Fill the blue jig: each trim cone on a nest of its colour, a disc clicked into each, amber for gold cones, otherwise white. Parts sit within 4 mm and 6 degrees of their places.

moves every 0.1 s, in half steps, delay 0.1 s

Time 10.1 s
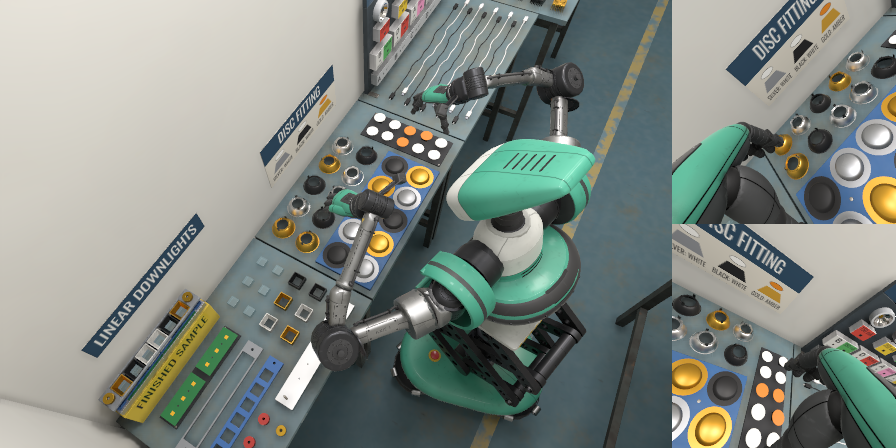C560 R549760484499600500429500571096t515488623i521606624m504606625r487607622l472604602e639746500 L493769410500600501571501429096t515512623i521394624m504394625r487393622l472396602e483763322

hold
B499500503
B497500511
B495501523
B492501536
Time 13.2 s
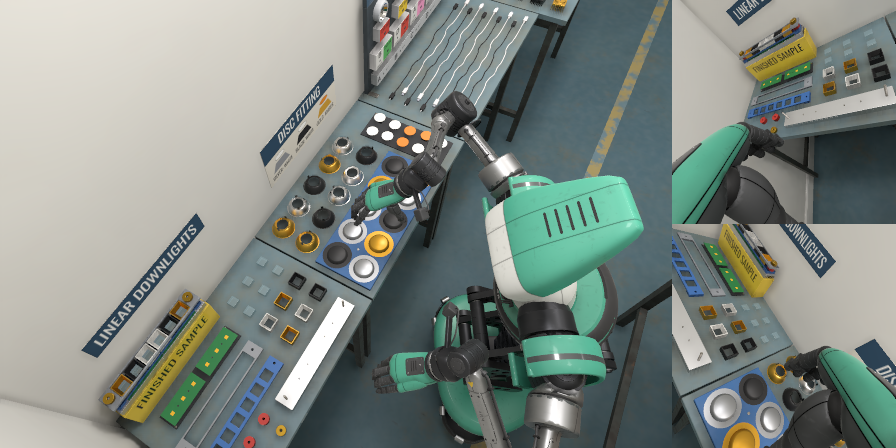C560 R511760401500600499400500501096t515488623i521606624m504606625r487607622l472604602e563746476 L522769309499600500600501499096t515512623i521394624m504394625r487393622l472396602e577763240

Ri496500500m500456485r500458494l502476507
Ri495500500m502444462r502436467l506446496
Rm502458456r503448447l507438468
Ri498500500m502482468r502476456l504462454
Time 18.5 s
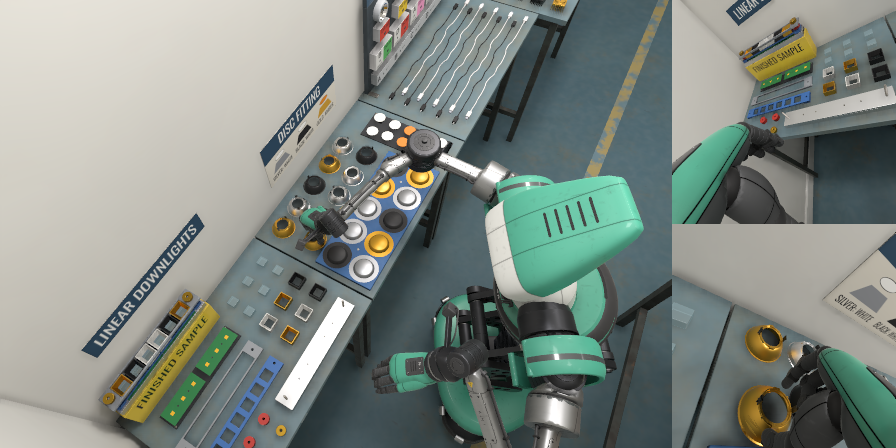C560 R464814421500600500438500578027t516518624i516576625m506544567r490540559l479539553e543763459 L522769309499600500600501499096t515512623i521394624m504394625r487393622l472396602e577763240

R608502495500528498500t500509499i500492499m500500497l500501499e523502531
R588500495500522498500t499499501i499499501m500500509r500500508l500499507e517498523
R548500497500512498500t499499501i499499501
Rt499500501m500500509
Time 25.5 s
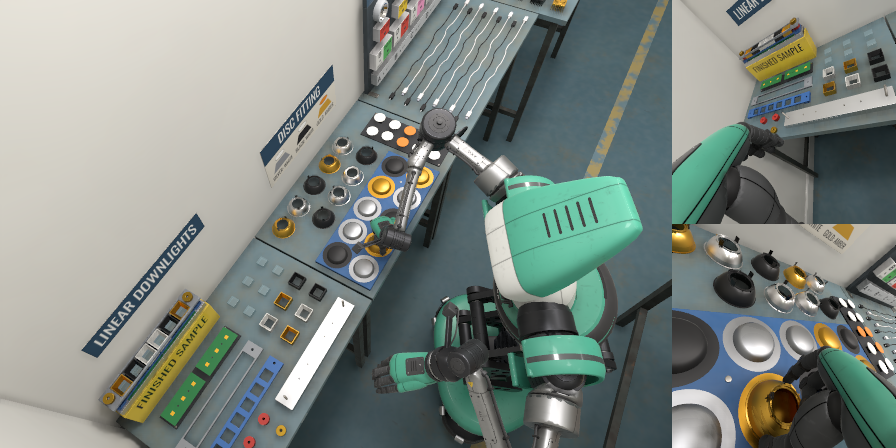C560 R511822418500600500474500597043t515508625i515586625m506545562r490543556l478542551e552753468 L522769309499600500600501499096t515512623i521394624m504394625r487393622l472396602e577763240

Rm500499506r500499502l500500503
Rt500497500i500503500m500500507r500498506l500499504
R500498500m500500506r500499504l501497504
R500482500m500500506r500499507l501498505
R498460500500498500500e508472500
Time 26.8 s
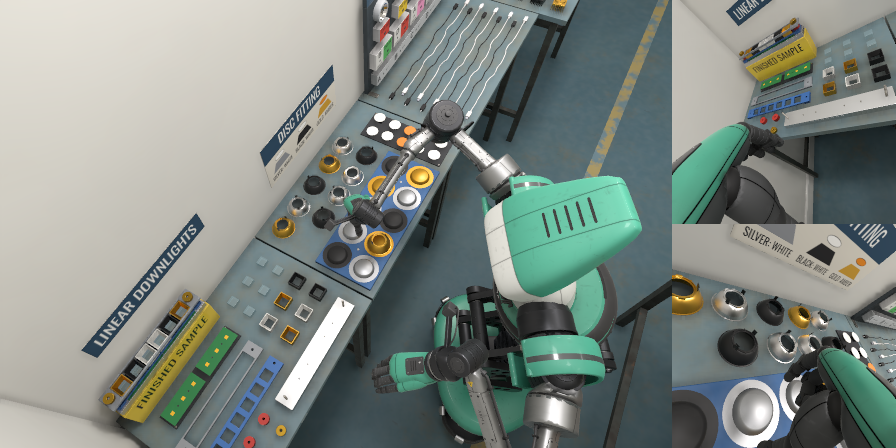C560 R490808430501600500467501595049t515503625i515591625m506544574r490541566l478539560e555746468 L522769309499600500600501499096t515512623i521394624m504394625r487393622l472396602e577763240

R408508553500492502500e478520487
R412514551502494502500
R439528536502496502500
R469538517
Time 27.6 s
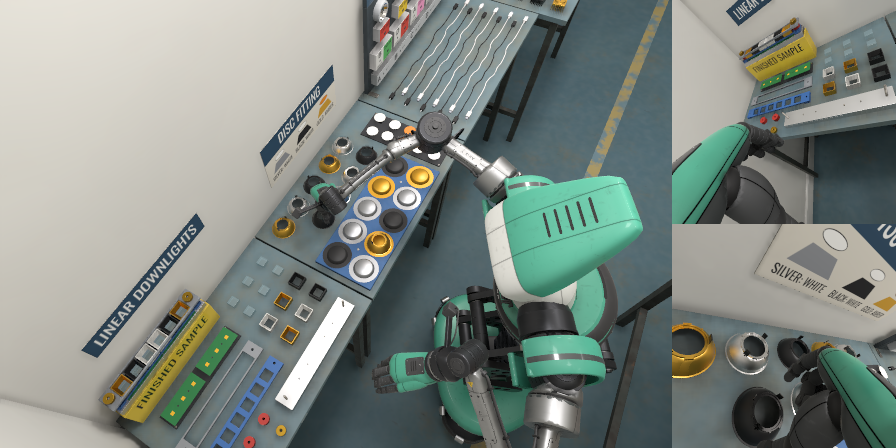C560 R467814443500600500462500593049t515503625i515591625m506544574r490541566l478539560e549752464 L522769309499600500600501499096t515512623i521394624m504394625r487393622l472396602e577763240

hold
hold
R500502498
hold
hold
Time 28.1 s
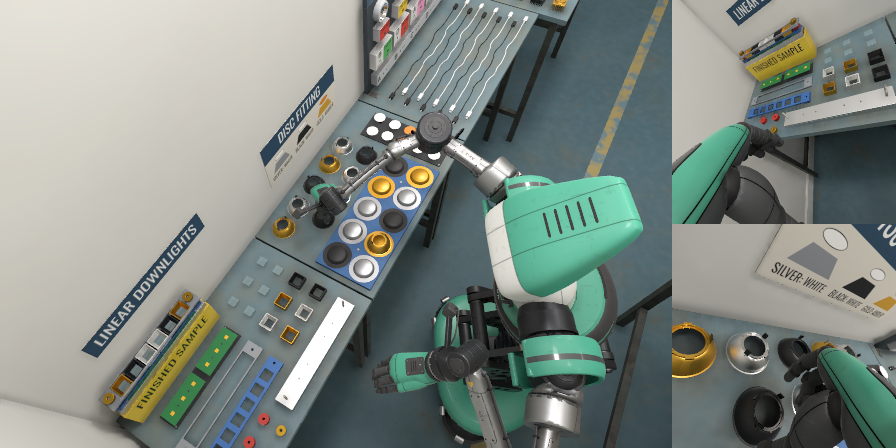C560 R467815443500600500462500593049t515503625i515591625m506544574r490541566l478539560e549752464 L522769309499600500600501499096t515512623i521394624m504394625r487393622l472396602e577763240

hold
R500510500
R500522502
R500534502
R500538502t500501500i500497500
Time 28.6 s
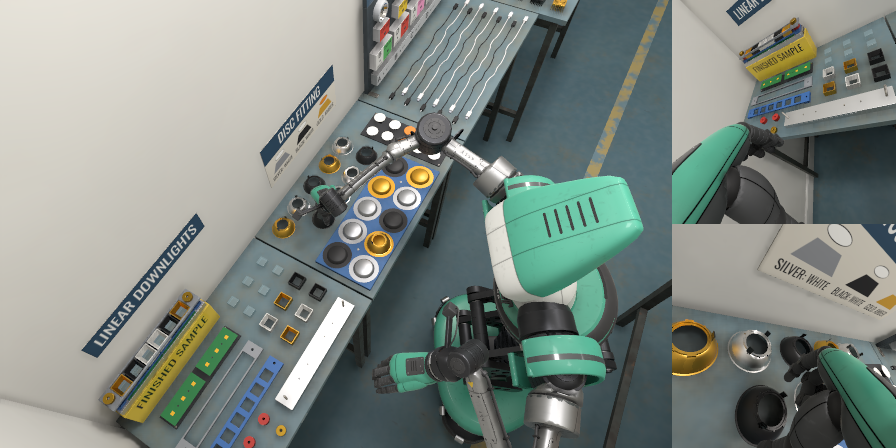C560 R467817443500600500462500592049t515503625i515591625m506544574r490541566l478539560e548753464 L523769309499600500600501499096t515512623i521394624m504394625r487393622l472396602e577763240

R502536500t500503500i500494500
R502528500
R502516500t500503500i500496500
Rt500503500i500498500
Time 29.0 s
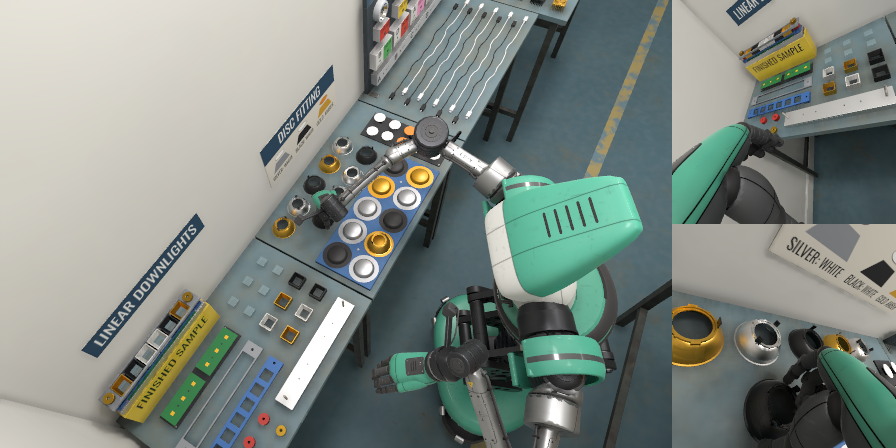C560 R467824443500600500462500592045t515505625i515586625m506544574r490541566l478539560e548756464 L522769309499600500600501499096t515512623i521394624m504394625r487393622l472396602e577763240

R500502500t500501500i500496500
Rt500506500i500492500m500500498r500500498l501500498
Rt500510500i500488500m500500497r500500497
R500498500t501511500i501488500m500500497l501501497
R500480498t500512499i501488499m500500497r500500497e504486500
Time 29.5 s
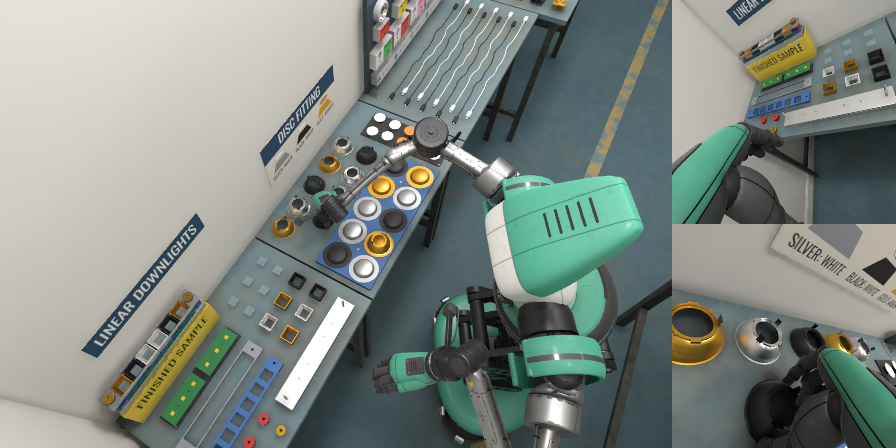C560 R467825443500600500462500593042t515506625i515583625m506544572r490541564l479539558e548756464 L523769309499600500600501499096t515512623i521394624m504394625r487393622l472396602e577763240

R504460490m500500497r500500497l501500497e506478500
R513446464500502500500t500512500m500500497l500500498e500476492
R524446435500504500500m500500497r500500497l500500498e491476480
R531464411t501512500m500500497l500500498e483480469
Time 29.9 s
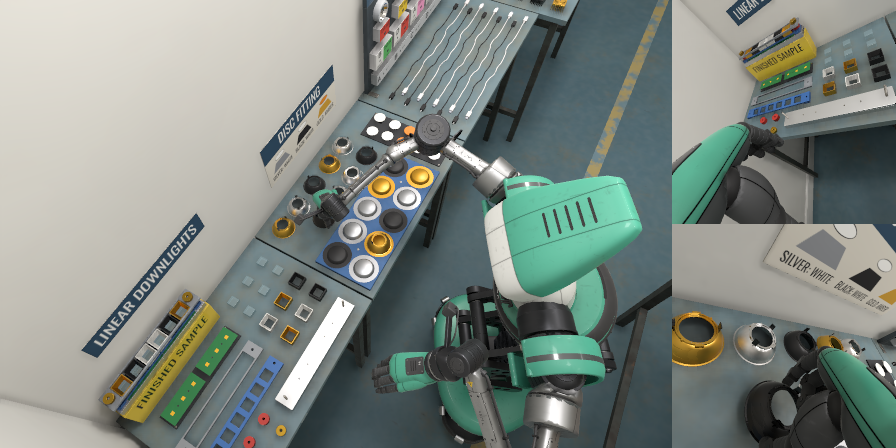C560 R469817438500600500463500593041t515507624i515581625m506544568r490540561l479540555e548753463 L522769309499600500600501499096t515512623i521394624m504394625r487393622l472396602e577763240

R535486399500502500500e475490461
R535498395500504498500m500500497r500501497l500501498e475492457
R535502401e472496451
R528508423e479498461
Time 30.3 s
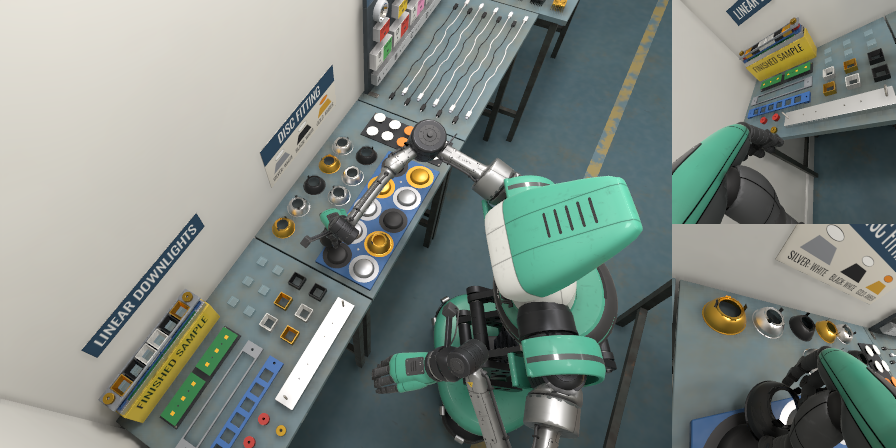C560 R476814418500600500465500594040t515508625i515581625m506544565r490541558l479540553e544750456 L522769309499600500600501499096t515512623i521394624m504394625r487393622l472396602e577763240

R520516451m500501498r500501499l500501499e485504474
R509512476498502500500
hold
Rr499501499
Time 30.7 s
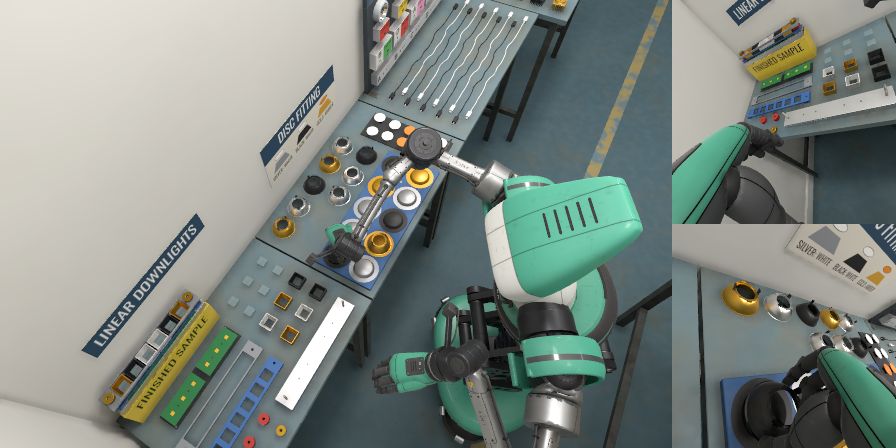C560 R479816408500600500466500594040t515508625i515581625m506545563r490542557l478542551e540750450 L522769309499600500600501499096t515512623i521394624m504394625r487393622l472396602e577763240

hold
R500500500
R500510500
R498520500
R498524502
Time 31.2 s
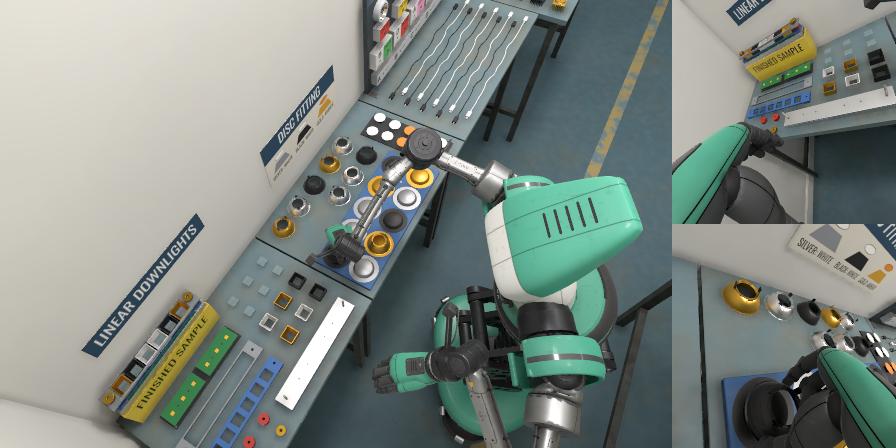C560 R479817408500600500466500594040t515508625i515581625m506545562r490543556l478542551e540751450 L522769309499600500600501499096t515512623i521394624m504394625r487393622l472396602e577763240

R498522502t500508500i500492500
R500516500t500503500i500497500
R502508500t500499500i500501500
Rt500498500
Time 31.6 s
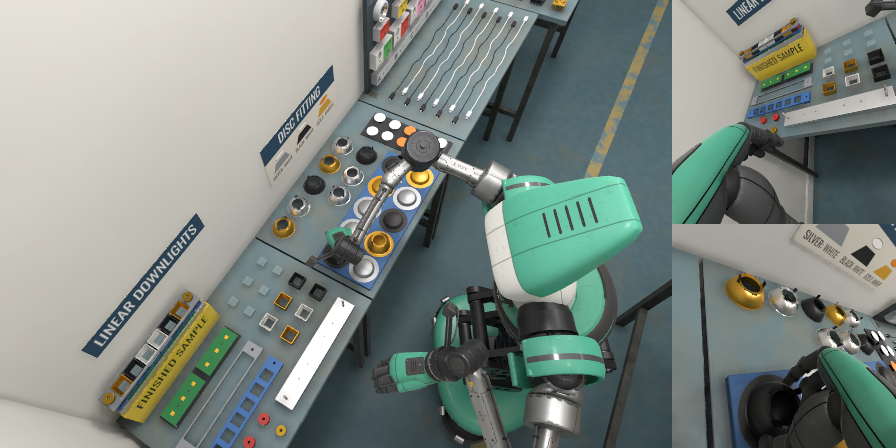C560 R479821409500600500466500594040t515509625i515582625m506545562r490543556l478542551e539753449 L522769309499600500600501499096t515512623i521394624m504394625r487393622l472396602e577763240

Rt500497500i500501500
Rt500497500i500501500
R500500500t500494500i500506500m500499502r500499501l500499501
Ri501507500r500497503l500498504
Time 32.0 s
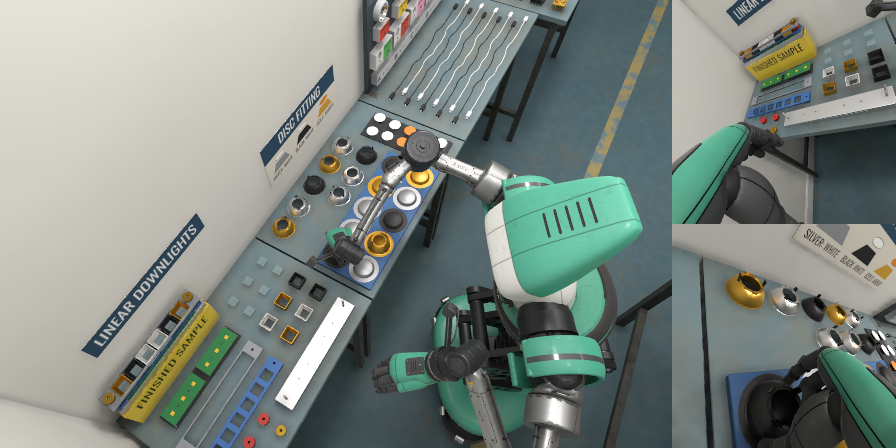C560 R479822409500600500466500594045t515505625i515585625m506545562r490543556l478542551e539753450 L522769309499600500600501499096t515512623i521394624m504394625r487393622l472396602e577763240

R500496500t500498500m500499509r500498506l500499503
R500478500500498500500t500501500i500501500r500500505l501498504
R498454504t500502500m500500510r500500503l501498503
R485436522500496500500m500500505r500500502l501499503e514470510
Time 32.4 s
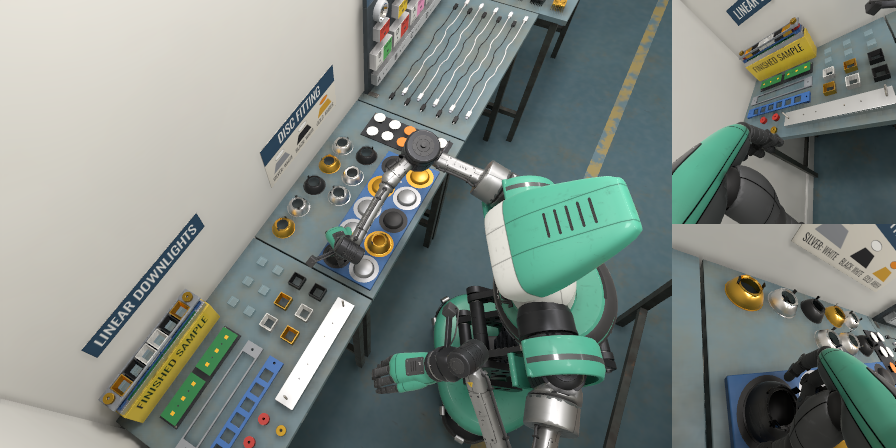C560 R479819409500600500465500594050t515502625i515591625m506544571r490541562l478539556e539752450 L522769309499600500600501499096t515512623i521394624m504394625r487393622l472396602e577763240

R469434543500494500500m500500502r500500502
R450456568500494500500r500500502l501500502
R439484586500494500500r500500502
R433500594500494500500r500500502l500500501
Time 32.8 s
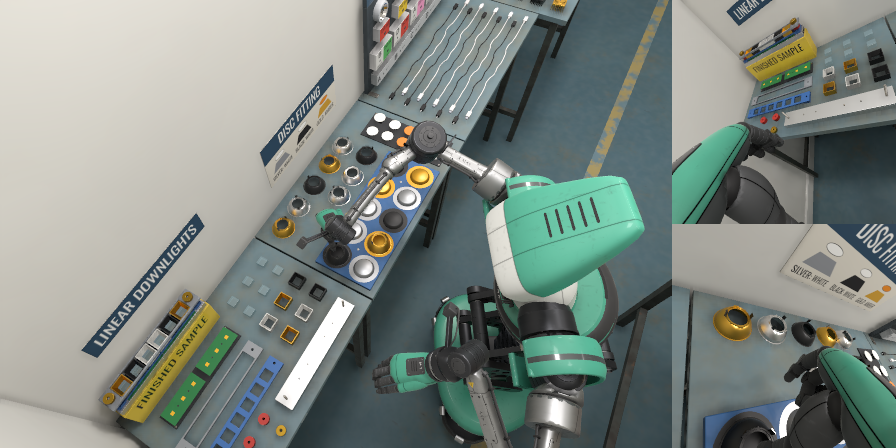C560 R471808419500600500462500592049t515503625i515590625m506544574r490540564l479538558e543748453 L523769309499600500600501499096t515512623i521394624m504394625r487393622l472396602e577763240

R433500594500494502500l500501501e506508514
R433498594500496502500e502508506
R433498594502496502500e496512498
R433504592502494502500e492520494
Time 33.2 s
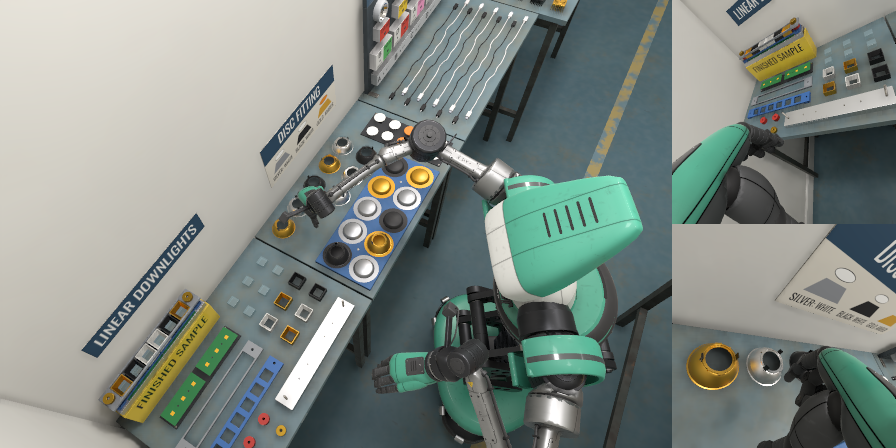C560 R457808439501600499459501591049t515503625i515590625m506544574r490540566l479539560e543750456 L523769309499600500600501499096t515512623i521394624m504394625r487393622l472396602e577763240

R437512586502494502500e488524488
R456528561500496502500e486526488
R477538531
R492528510
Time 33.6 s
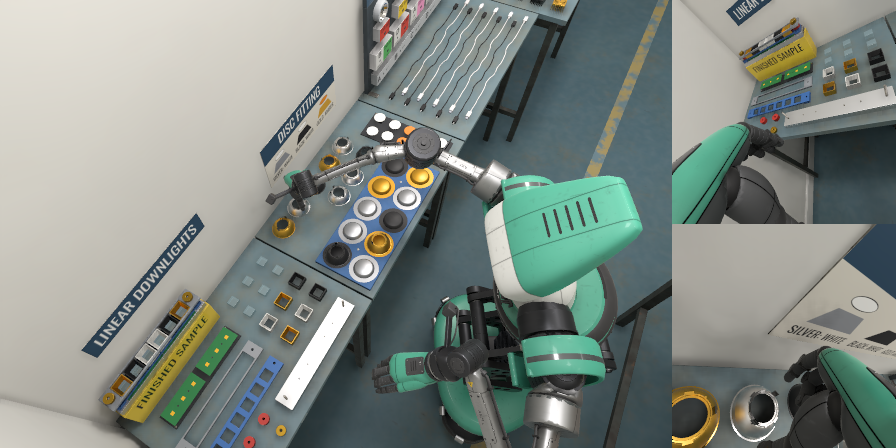C560 R447812454501600499456501590049t515503625i515590625m506544574r490540566l479539560e541755453 L522769309499600500600501499096t515512623i521394624m504394625r487393622l472396602e577763240

R498510502
R500502498
hold
hold
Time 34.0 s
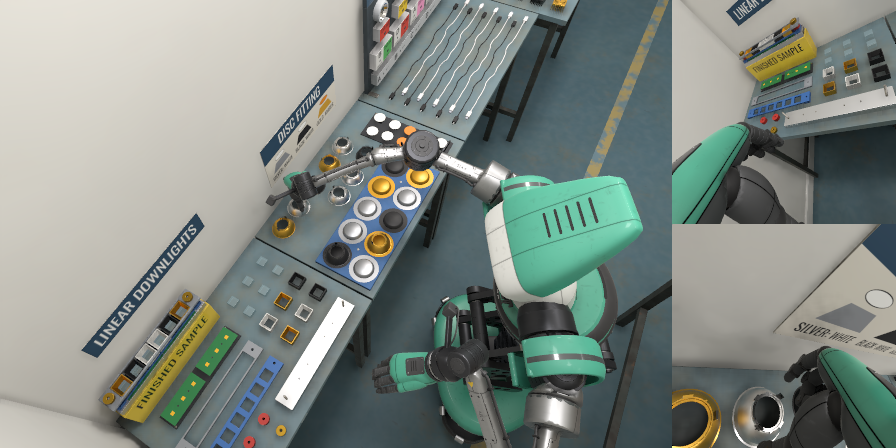C560 R446814454500600500456500590049t515503625i515590625m506544574r490540566l479539560e540757453 L522769309499600500600501499096t515512623i521394624m504394625r487393622l472396602e577763240

hold
R500510500
R500522500
R500534500
R500536500t500501500i500497500
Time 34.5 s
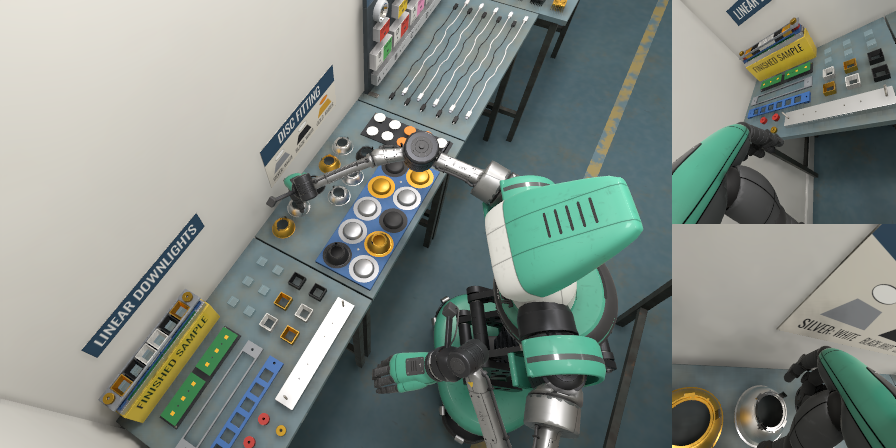C560 R446817454500600500456500590049t515503625i515590625m506544574r490540566l479539560e540758453 L523769309499600500600501499096t515512623i521394624m504394625r487393622l472396602e577763240

R502536500t500503500i500495500
R500528500i500495500
R502516500t500503500i500496500
R500506500t500503500i500497500
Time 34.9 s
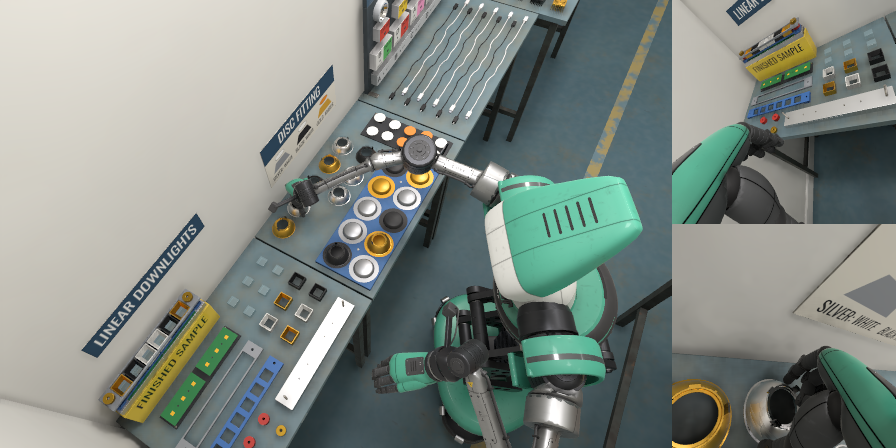C560 R446824454500600500456500590045t515505625i515586625m506544574r490540566l479539560e540761453 L522769309499600500600501499096t515512623i521394624m504394625r487393622l472396602e577763240

Rt500501500
Rt500505500i500493500m500500499r500500499l500500499
Rt500510500i501489500m500500497r500500497l501500497
R500498500t500511500i501489500
R500478500t500512499i501488499m500500497r500500497
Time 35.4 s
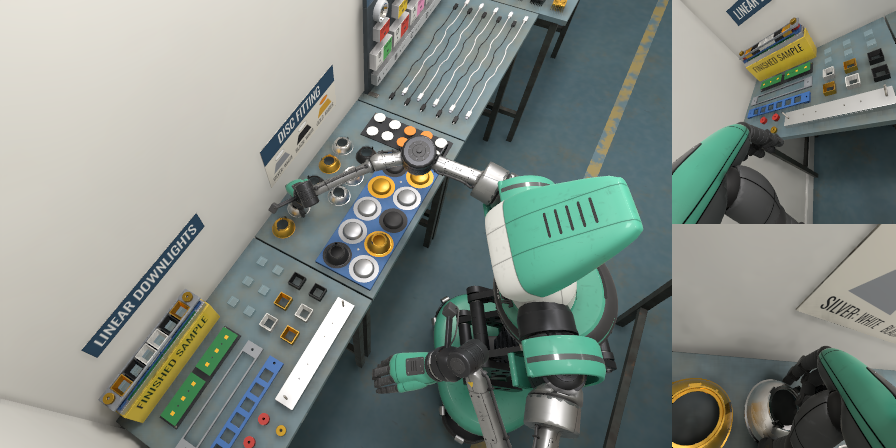C560 R446825454500600500456500590042t515506625i515583625m506544572r490540564l479539558e539762453 L523769309499600500600501499096t515512623i521394624m504394625r487393622l472396602e577763240

R504452496m500500497r500500497l501500498
R514426484t501512499i501488499m500500497l501500498e510458508
R531418467t501512500m500500497r500500497l500500498
R554440444500502500500m500500497l500500498
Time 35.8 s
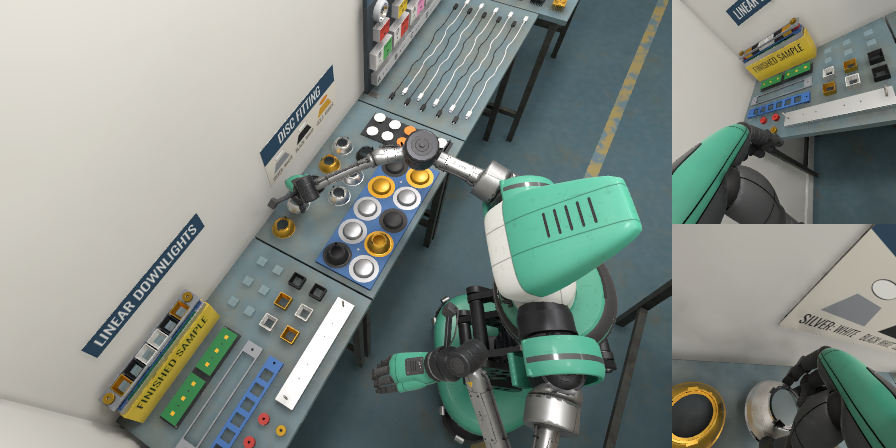C560 R448814452500600500456500590040t515508624i515582625m506544568r490540561l479539555e541757454 L522769309499600500600501499096t515512623i521394624m504394625r487393622l472396602e577763240

R570472426m500500497r500501497l500500498
R579494416
R581498414m500500497r500501498l500501498e514480512
R581500414e508482504
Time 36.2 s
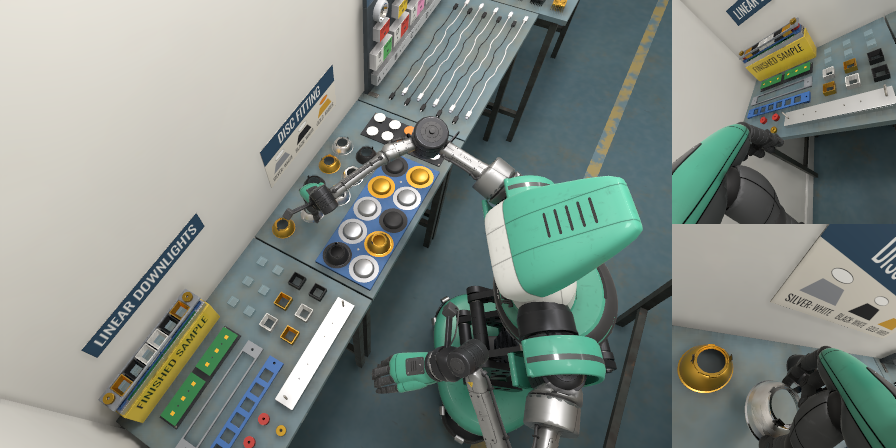C560 R462808437499600500456500590040t515508625i515582625m506544565r490541558l479539553e546751459 L522769309499600500600501499096t515512623i521394624m504394625r487393622l472396602e577763240

R581500412500502498500e502486496
R581502412m500501499r500501499l500501499e496490492
R581500412e492490486
R583502413e493490478
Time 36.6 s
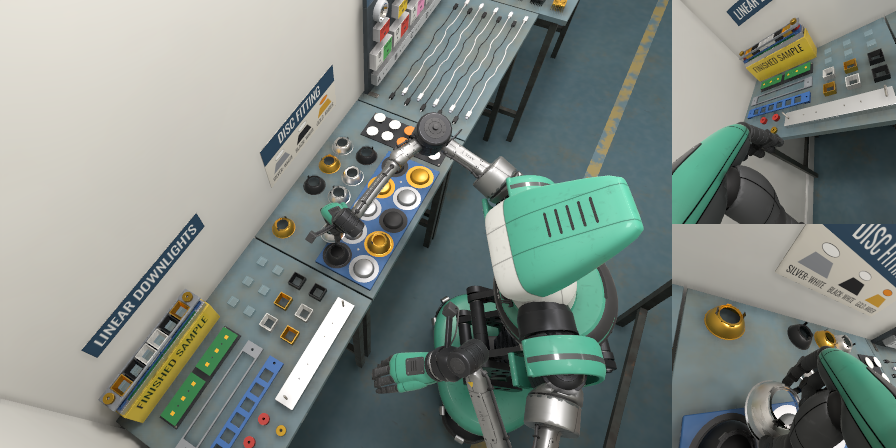C560 R478808419499600500457499590040t515508625i515582625m506544563r490542557l478541551e547747459 L522769309499600500600501499096t515512623i521394624m504394625r487393622l472396602e577763240

R581500412r499501499l500501499e487486472
R579508414e483484461
R572516422e485474456
R550534448
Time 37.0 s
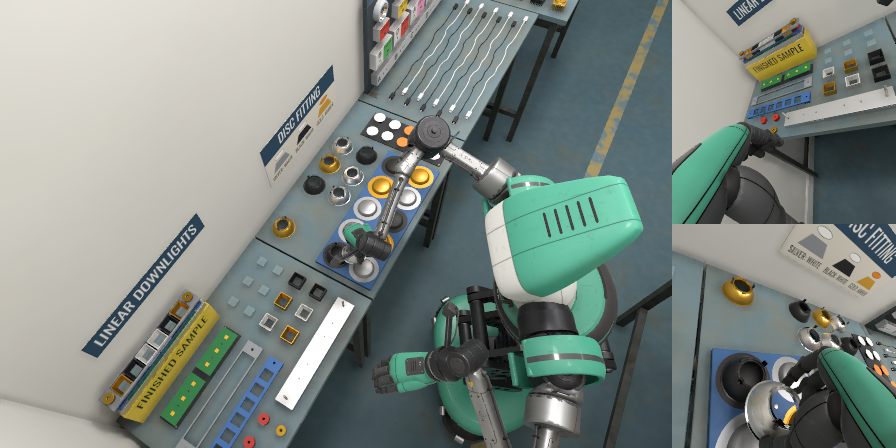C560 R495809402499600500457499590040t515508625i515581625m506545563r490543556l478542551e544744454 L522769309499600500600501499096t515512623i521394624m504394625r487393622l472396602e577763240

R523542475
R506534494498502498500
hold
hold
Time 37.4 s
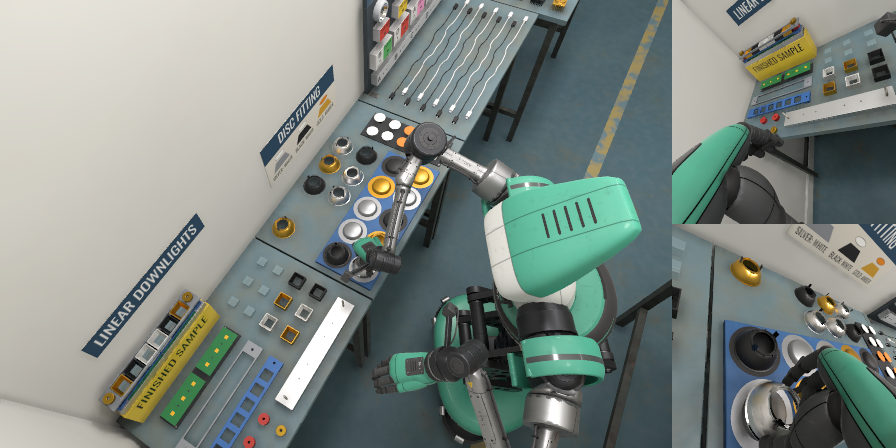C560 R499816397500600500458500591040t515508625i515581625m506545563r489543556l478542550e542744449 L522769309499600500600501499096t515512623i521394624m504394625r487393622l472396602e577763240

hold
R500510498
R500520500
R500526500
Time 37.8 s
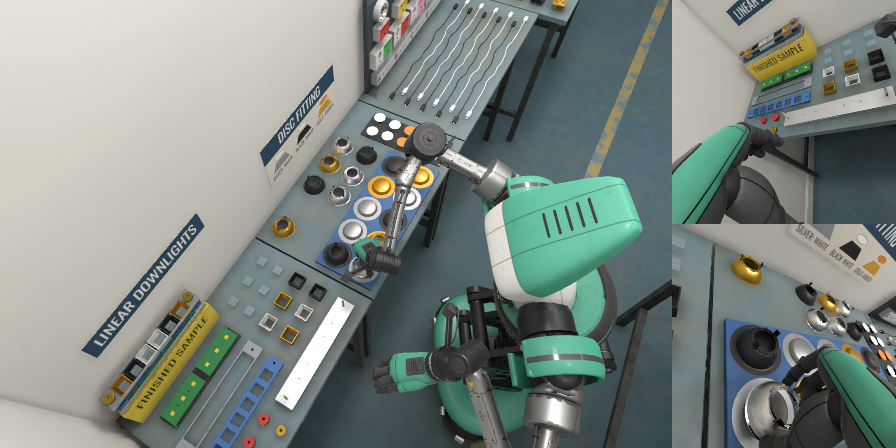C560 R499817397500600500458500591040t515508625i515581625m506545563r489543556l478542550e542745449 L523769309499600500600501499096t515512623i521394624m504394625r487393622l472396602e577763240

R500522500t501508500i501492500
R500516500t500503500i500497500
Rt500499500i500501500
R502504498t500498500i500501500
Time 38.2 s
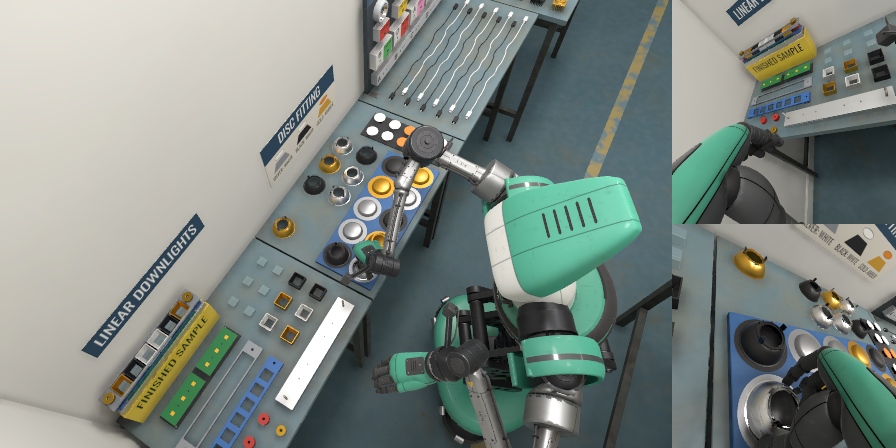C560 R499821397500600500458500591040t515509625i515583626m506545563r489543556l478542550e541747449 L522769309499600500600501499096t515512623i521394624m504394625r487393622l472396602e577763240

Rt500497500i500501500
Rt500497500i500501500
R500500500t500495500i500505500m500500502r500499501l500499501
Ri500506500m500500503r500499502l501497503
R500496500500498500500t500498500m500499509r500498506l500499504
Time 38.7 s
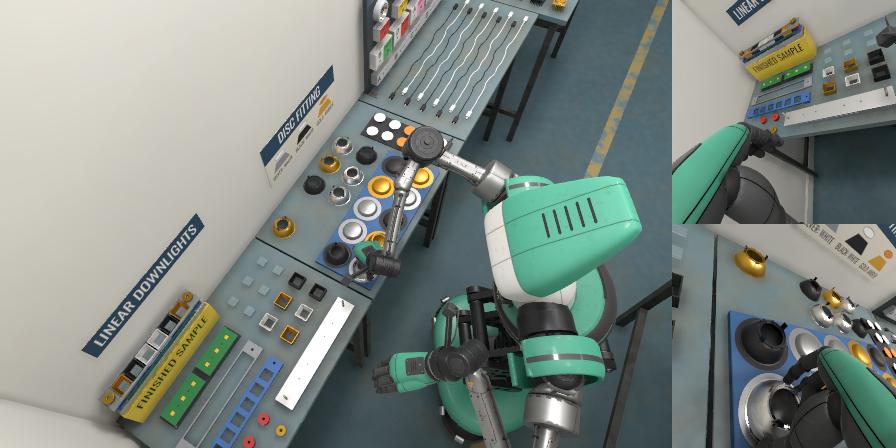C560 R499822397500600500458500591046t515505625i515586625m506545563r490542556l478542551e540747449 L522769309499600500600501499096t515512623i521394624m504394625r487393622l472396602e577763240

R500478500500494500500i500502500m500499507r500499504l501498504
R496458502500486500500t500501500m500500510l501499505e516474512
R482438511500476500500i500499500m500500504r501498503l501499504
R463432523500468500500r501498503l501500504
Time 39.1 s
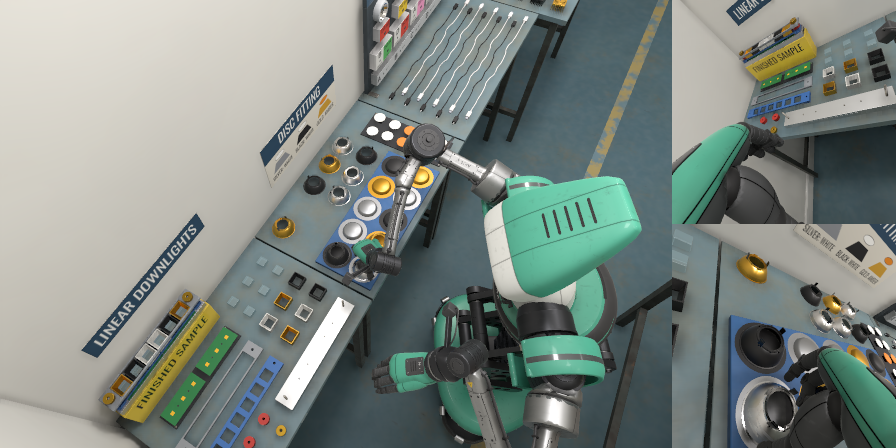C560 R499818397500600500453500589050t515503625i515591626m506544572r490541561l478539556e542745450 L522769309499600500600501499096t515512623i521394624m504394625r487393622l472396602e577763240

R437454538500466500500r500499503l501500502
R416482549500464500500l500500501
R406498557500464500500r500501501e517512533
R404500557500464500500r500501501e513512526
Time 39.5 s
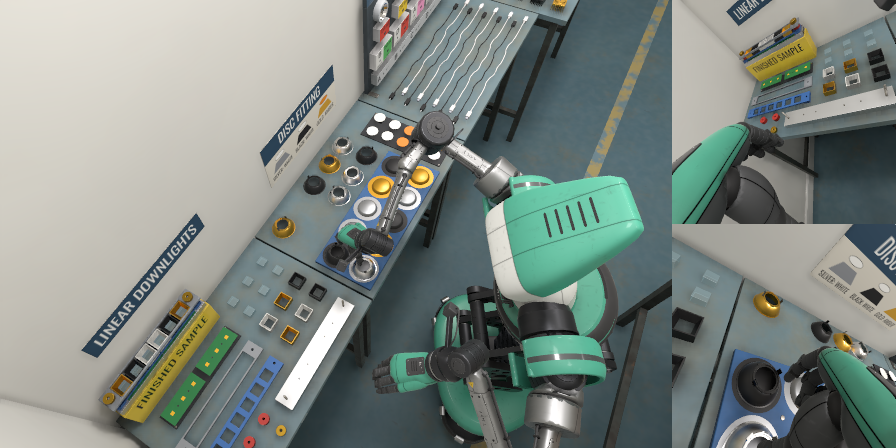C560 R487808404500600500434500575049t515503625i515590625m506544574r490539564l479539559e547743457 L523769309499600500600501499096t515512623i521394624m504394625r487393622l472396602e577763240

R404500555500464502500r500501501e509516522
R406498555500464502500r500501501e505520518
R406504557500464502500e500520510
R404502557498464502500
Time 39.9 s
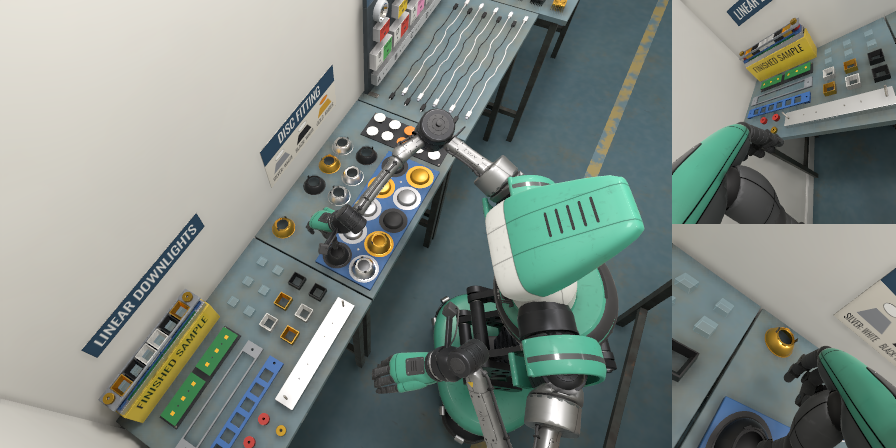C560 R468808415501600500417501555049t515503625i515590625m506544574r490540565l478539559e549746461 L523769309499600500600501499096t515512623i521394624m504394625r487393622l472396602e577763240

R402500555498464502500
R404500555500464502500
R408506553500464502500
R414514549500468502500
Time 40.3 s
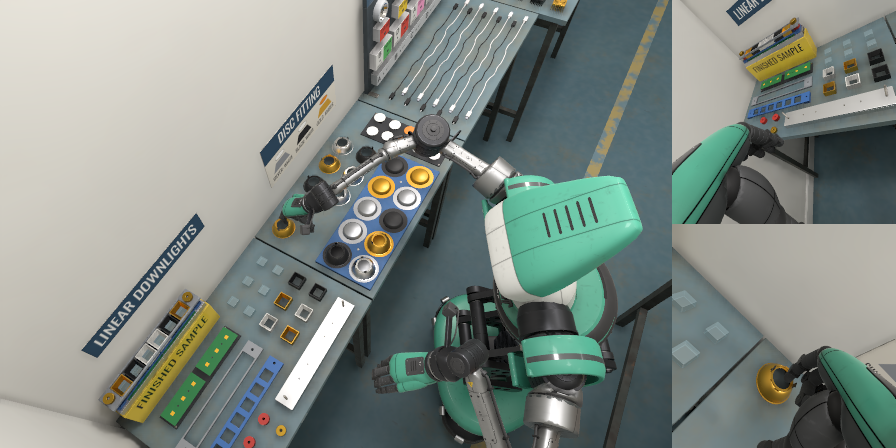C560 R448808427501600500405501532049t515503625i515590625m506544574r490540566l478539559e546751460 L522769309499600500600501499096t515512623i521394624m504394625r487393622l472396602e577763240

R439528534500480504500
R469538517e483520481
R490528504500498502500
R498510500
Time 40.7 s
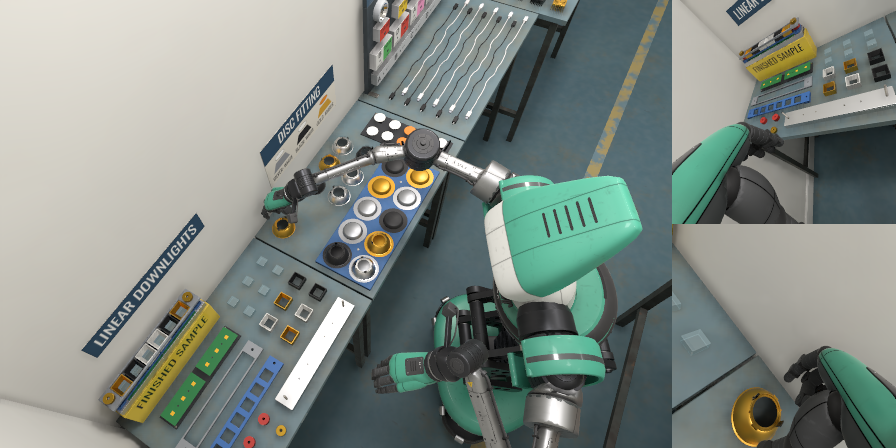C560 R435813435500600500401500517049t515503625i515590625m506544574r490540566l478539559e541758455 L522769309499600500600501499096t515512623i521394624m504394625r487393622l472396602e577763240

hold
hold
R500514500
R500526500
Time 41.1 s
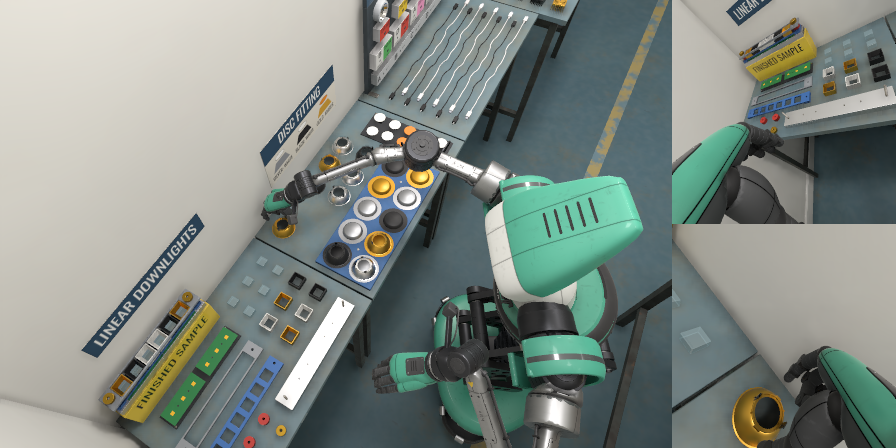C560 R435814435500600500401500517049t515503625i515590625m506544574r490540566l478539559e541758454 L522769309499600500600501499096t515512623i521394624m504394625r487393622l472396602e577763240

R502534500
R500536500t500501500i500498500
R500536500t500504500i500496500
R500530498i500496500
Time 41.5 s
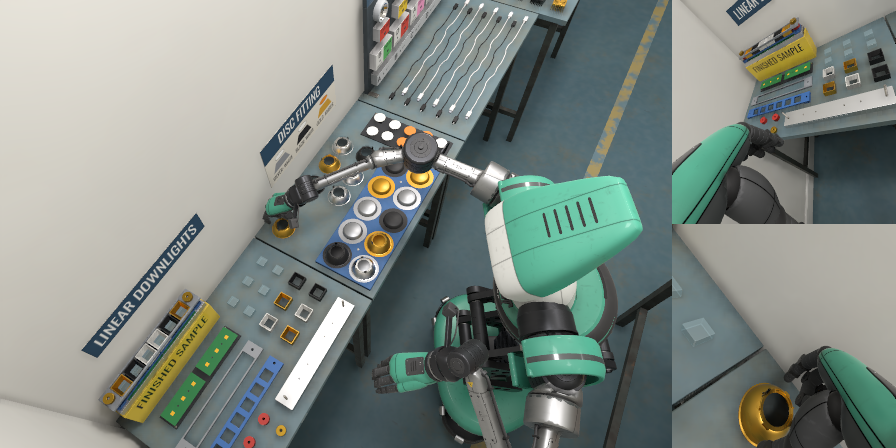C560 R435821435500600500401500517048t515503625i515590625m506544574r490540566l478539559e540761454 L522769309499600500600501499096t515512623i521394624m504394625r487393622l472396602e577763240

R502516498i500495500
R502506500t500503500
Rt500502500
Rt500507500i501493500m500500498r500500498l501501499
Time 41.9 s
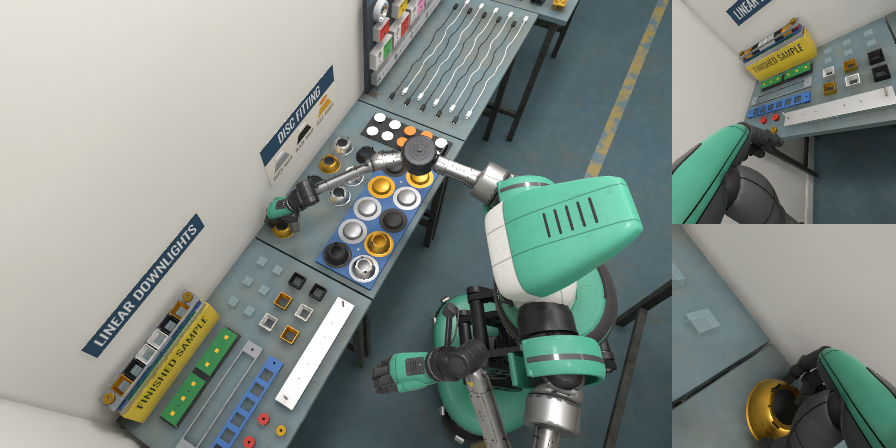C560 R435825434500600500401500517044t515506625i515586625m506544574r490540566l478539559e540763454 L523769309499600500600501499096t515512623i521394624m504394625r487393622l472396602e577763240

Rt500512500i501489500m500500497r500500497l501501497
R500496500m500500497
R500480500t501512499i501488499m500500497r500500497l501500497
R504458502m500500497r500500497l500500498
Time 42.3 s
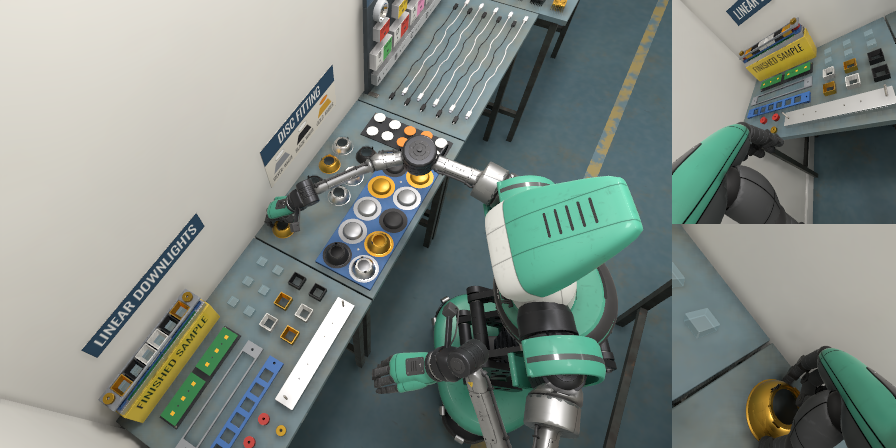C560 R435825435500600500401500517041t515508625i515584626m506544571r490540563l479540557e540763454 L522769309499600500600501499096t515512623i521394624m504394625r487393622l472396602e577763240

R524438511498498500500m500500497l500500498
R547432521t501512500m500500497r500500497l500500498e540460553
R573452534500498500500e560466574
R591478541500496500500i500490500m500500497r500501497l500501498e575480584
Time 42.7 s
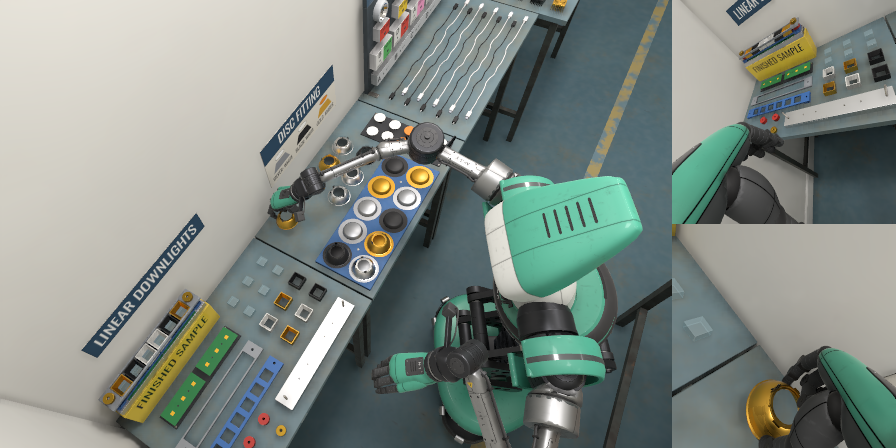C560 R441812437500600500401500516040t515508624i516583625m506544568r491540560l479540554e544758460 L522769309499600500600501499096t515512623i521394624m504394625r487393622l472396602e577763240

R601498545e583498585
R601500545498498498500m500500497l500501498e590502577
R603502545500498498500t500510499r499501498
R603500545500496498500
